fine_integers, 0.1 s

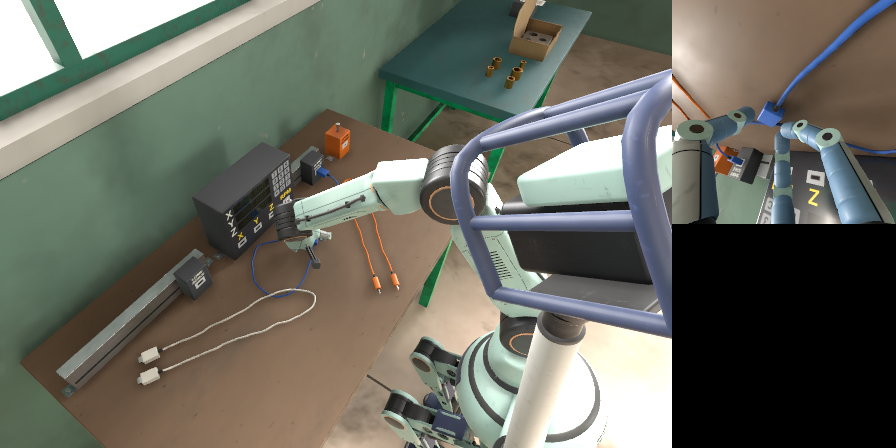R 538 18 28, 26 -46 -85, 87 49 0, 23, tips 0 -45 146, 5 2 144, -7 2 145. Base. Camera 92 557 885, 35 -55 -76, -84 -55 1
53751,1756,2840,13253,22744,-3842,2262,0,-4506,14636,515,154,14386,-729,176,14515,0,0,0

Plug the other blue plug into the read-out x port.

53921,1760,1837,13233,22751,-3830,777,0,-4562,14634,237,80,14257,-222,116,14267,15,-2,2
